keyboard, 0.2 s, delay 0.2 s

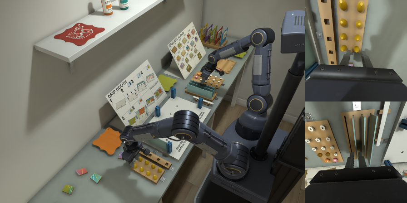R 287 1016 1237, -22 97 14, -55 0 -84, 13. L -159 1046 643, 0 100 0, -55 0 -84, 34. Base. Camera 1097, -4 69 72, 100 6 0

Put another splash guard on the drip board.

R> f4 s1
